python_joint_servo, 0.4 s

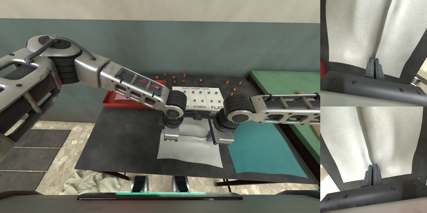R joints 79 61 -108 134 67 -75 -8, 287 -208 13, 0 0 -100, 100 -9 0, 2. L joints 88 4 -111 107 82 -70 9, 302 -41 15, 0 0 -100, -100 9 0, 2. Torso joints 386. Base. Head 0 52. Camera 115 0 452, 61 0 -79, 0 -100 0
right.servo_j([1.387, 1.066, -1.877, 2.340, 1.173, -1.305, -0.142])
right.gripper.move(0.002)
left.servo_j([1.542, 0.072, -1.942, 1.860, 1.426, -1.223, 0.159])
left.gripper.move(0.002)
torso.move(0.386)
base.move(0.000, 0.000, 0.000)
head.move(-0.001, 0.909)

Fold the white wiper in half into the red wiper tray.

right.servo_j([1.386, 1.065, -1.878, 2.338, 1.170, -1.303, -0.141])
left.servo_j([1.547, 0.079, -1.931, 1.832, 1.444, -1.228, 0.120])
left.gripper.move(0.051)
head.move(-0.002, 0.907)
